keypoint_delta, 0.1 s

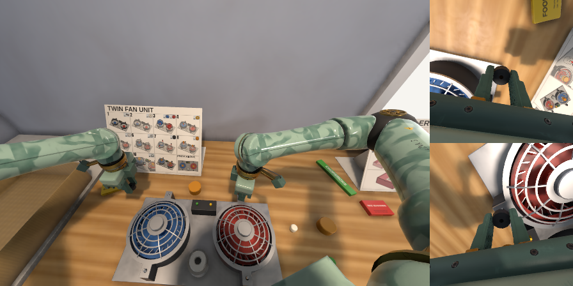R 93 471 267, 0 100 0, -31 0 -95, 27. L -297 480 298, 0 100 0, 4 0 100, 25. Base. Camera 1384, 0 67 74, 100 0 0

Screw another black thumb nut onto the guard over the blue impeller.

R500500500492500475509500525 L519495498491499473509499525 B500500500
